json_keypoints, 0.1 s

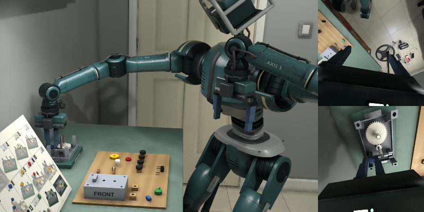R 596 -399 77, 0 0 -100, -77 64 0, 20. L 308 248 314, 0 0 -100, 0 100 0, 110. Base. Camera 1094 943 671, -58 -76 -30, -80 59 3
{"right": {"points": [595.9, -398.5, 196.8, 611.6, -411.6, 76.9, 581.1, -386.0, 76.7]}, "left": {"points": [307.8, 248.4, 434.2, 307.8, 313.4, 314.2, 307.8, 183.4, 314.2]}, "base": [0.0, 0.0, 0.000]}

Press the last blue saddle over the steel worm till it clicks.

{"right": {"points": [595.2, -399.1, 195.9, 610.9, -412.2, 76.0, 580.4, -386.6, 75.8]}, "left": {"points": [307.7, 248.6, 434.1, 307.6, 313.6, 314.1, 307.7, 183.6, 314.2]}, "base": [-0.1, -0.2, 0.000]}
